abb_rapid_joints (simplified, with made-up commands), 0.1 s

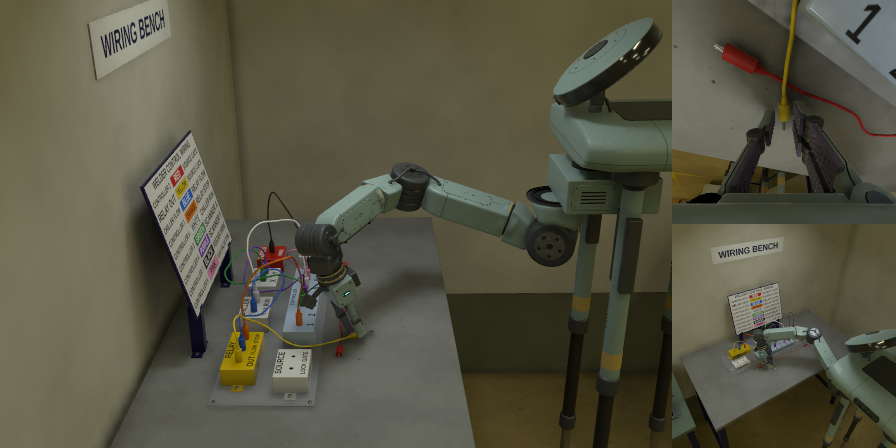R joints 19 107 -96 82 -61 105 34, 687 180 32, -30 -19 -93, 50 -87 1, 23. Torso joints 597. Base. Camera 634 1673 877, 6 -93 -37, -100 -5 -3
MoveAbsJ [18.6,107.4,-95.8,82.2,-61.2,104.8,33.5], v10, fine, tool0;
g_MoveTo 22.9;
Set_torso [597.0];
Set_base [0.0,0.0,0.0];

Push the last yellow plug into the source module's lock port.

MoveAbsJ [18.5,106.8,-96.2,81.8,-61.4,104.1,33.2], v80, fine, tool0;
Set_base [0.1,0.0,0.0];
